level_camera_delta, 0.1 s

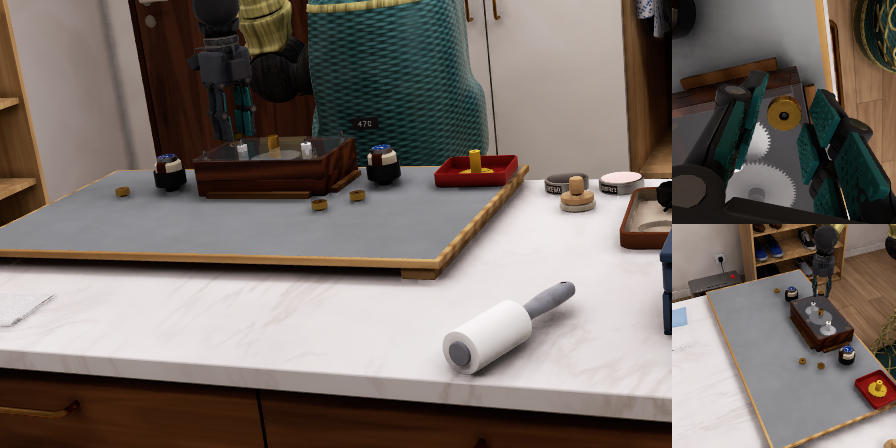R -244 417 2042, -1 100 -1, 80 1 60, 36. Camera 540, -4 29 96, 99 13 0

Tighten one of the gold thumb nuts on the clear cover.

R501500500501445501500
